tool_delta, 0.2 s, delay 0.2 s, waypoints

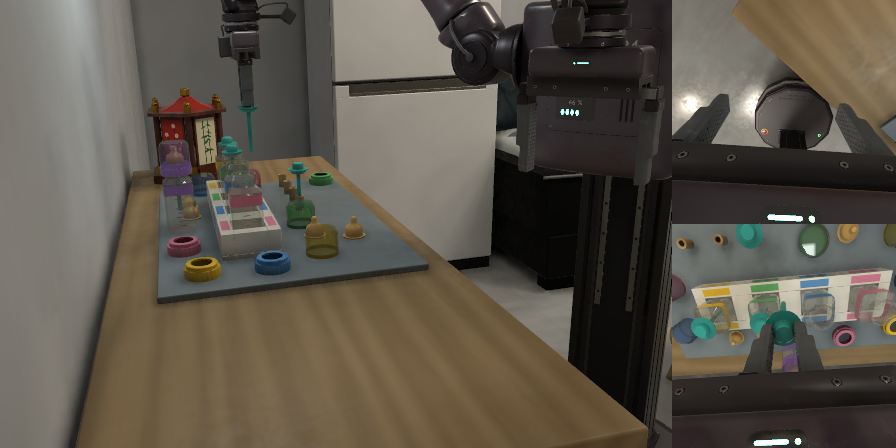R -170 133 1224, 0 100 1, 24 1 -97, 21. L 254 154 669, 0 100 0, -77 0 63, 110. Base. Camera 384, -1 30 95, 100 3 0

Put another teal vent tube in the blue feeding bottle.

R470557494499499500495 L500500500500500500500 B500500500
